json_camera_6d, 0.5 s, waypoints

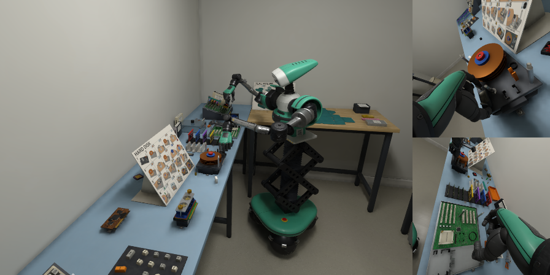R 194 -285 2155, 3 93 36, -69 28 -66, 26, tips 17 19 111, 15 77 115, 6 44 74, -10 40 66, -21 40 59. L 103 100 1647, 1 93 36, 25 -36 90, 35, tips 16 -12 124, 15 -81 126, 6 -45 65, -11 -42 57, -22 -42 52. Base. Camera 762, -2 -93 -37
{"right": {"position": [0.194, -0.285, 2.155], "rotation": [0.719, 0.231, -0.655, -0.694, 0.281, -0.663], "gripper": 0.026, "thumb": [0.017, 0.019, 0.111], "index": [0.015, 0.077, 0.115], "middle": [0.006, 0.044, 0.074], "ring": [-0.010, 0.040, 0.066], "little": [-0.021, 0.040, 0.059]}, "left": {"position": [0.103, 0.100, 1.647], "rotation": [-0.968, -0.079, 0.239, 0.252, -0.355, 0.900], "gripper": 0.035, "thumb": [0.016, -0.012, 0.124], "index": [0.015, -0.081, 0.126], "middle": [0.006, -0.045, 0.065], "ring": [-0.011, -0.042, 0.057], "little": [-0.022, -0.042, 0.052]}, "base": [0.000, 0.000, 0.000]}

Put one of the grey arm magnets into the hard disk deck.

{"right": {"position": [0.194, -0.284, 2.155], "rotation": [0.719, 0.231, -0.655, -0.694, 0.281, -0.663], "gripper": 0.072, "thumb": [0.016, -0.012, 0.123], "index": [0.015, 0.106, 0.124], "middle": [0.006, 0.043, 0.073], "ring": [-0.010, 0.040, 0.065], "little": [-0.021, 0.040, 0.059]}, "left": {"position": [0.103, 0.101, 1.648], "rotation": [-0.970, -0.070, 0.234, 0.244, -0.353, 0.903], "gripper": 0.021, "thumb": [0.015, -0.019, 0.124], "index": [0.016, -0.074, 0.125], "middle": [0.006, -0.045, 0.065], "ring": [-0.011, -0.042, 0.057], "little": [-0.021, -0.041, 0.052]}, "base": [0.000, 0.000, 0.000]}
